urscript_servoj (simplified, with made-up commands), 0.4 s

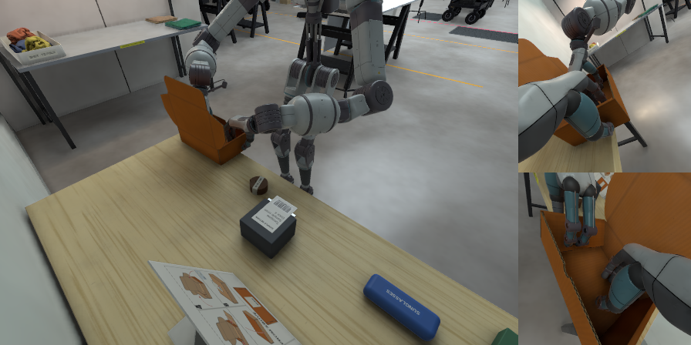R joints 47 35 -58 101 39 -58 16, 643 -42 24, 0 -1 -100, 77 63 -1, 44, tips 21 26 153, 30 91 154, 6 90 155. L joints 33 32 -28 92 86 -73 -65, 598 113 41, 0 -28 -96, -7 96 -28, 45, tips 22 -27 152, 30 -92 154, 6 -93 154. Torso joints 553. Base. Camera 1155 770 643, -53 -52 -67, -69 73 -2
right: servoj([0.8279, 0.6131, -1.0187, 1.7578, 0.6845, -1.0047, 0.2722])
right: rq_move(160)
right: set_thumb([0.021, 0.026, 0.153])
right: set_index([0.030, 0.091, 0.154])
right: set_middle([0.006, 0.090, 0.155])
left: servoj([0.5689, 0.5624, -0.4900, 1.6032, 1.4996, -1.2679, -1.1415])
left: rq_move(159)
left: set_thumb([0.022, -0.027, 0.152])
left: set_index([0.030, -0.092, 0.154])
left: set_middle([0.006, -0.093, 0.154])
set_torso([0.553])
set_base([0.000, 0.000, 0.0000])

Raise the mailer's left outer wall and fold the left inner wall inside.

right: servoj([0.8341, 0.6015, -1.0302, 1.7379, 0.6809, -1.0242, 0.2691])
right: rq_move(151)
right: set_index([0.030, 0.100, 0.156])
left: servoj([0.5992, 0.5773, -0.5258, 1.6319, 1.4228, -1.2830, -1.0635])
left: rq_move(173)
left: set_thumb([0.022, -0.030, 0.152])
left: set_index([0.029, -0.087, 0.154])
left: set_middle([0.006, -0.090, 0.154])
set_torso([0.552])
set_base([0.000, 0.000, 0.0002])
